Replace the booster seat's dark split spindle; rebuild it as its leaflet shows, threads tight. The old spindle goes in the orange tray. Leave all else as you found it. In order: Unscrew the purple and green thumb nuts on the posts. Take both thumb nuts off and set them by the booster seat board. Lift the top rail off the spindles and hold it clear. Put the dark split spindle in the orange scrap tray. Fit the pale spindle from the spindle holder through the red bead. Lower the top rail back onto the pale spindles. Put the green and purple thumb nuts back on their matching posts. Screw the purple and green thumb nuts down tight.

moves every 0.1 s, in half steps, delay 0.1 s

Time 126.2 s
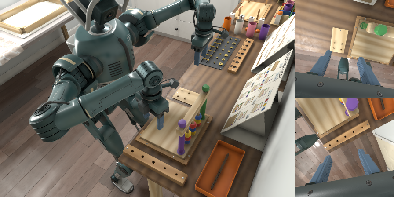C546 R493663379500600500567500426061e426622349 L546663463500600500444500417060e549627535

hold
hold
hold
hold
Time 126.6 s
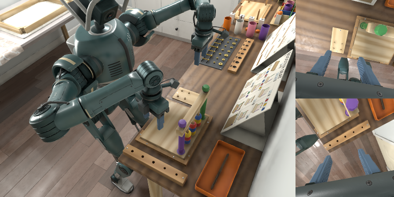C546 R493663379500600500567500426061e426622349 L546663463500600500444500417060e549627535

done
